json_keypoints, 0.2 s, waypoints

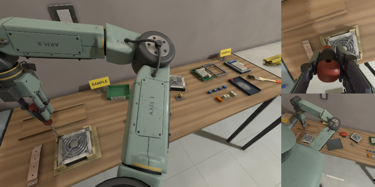R 590 188 201, 0 1 -100, -24 -97 -1, 31. Base. Head -20 44. Camera 233 -28 539, 68 -25 -70, -34 -94 0
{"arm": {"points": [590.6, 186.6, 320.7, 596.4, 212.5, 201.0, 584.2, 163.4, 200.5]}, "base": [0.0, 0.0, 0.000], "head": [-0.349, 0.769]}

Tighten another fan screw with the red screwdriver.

{"arm": {"points": [589.8, 186.9, 320.2, 595.4, 207.6, 200.3, 584.7, 167.4, 200.1]}, "base": [-0.3, 0.1, 0.000]}
